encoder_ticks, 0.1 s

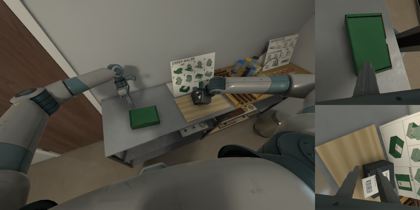R joints 74 74 -100 128 44 -68 1, 519 -420 143, 41 -11 -91, 82 -39 42, 44. L joints 73 21 -87 82 97 -86 -33, 570 42 134, -34 -16 -93, -94 7 33, 0. Torso joints 861. Base. Head -14 54. Camera 126 -21 736, 56 -14 -81, -25 -97 0
2886,2887,911,3503,2547,1280,2063,44,2875,2288,1060,2977,3148,1068,1668,0,861,0,0,2048,1884,2666

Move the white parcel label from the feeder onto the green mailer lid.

2865,2978,892,3475,2497,1412,1889,44,2875,2288,1059,2976,3147,1068,1667,0,861,0,0,2048,1884,2666
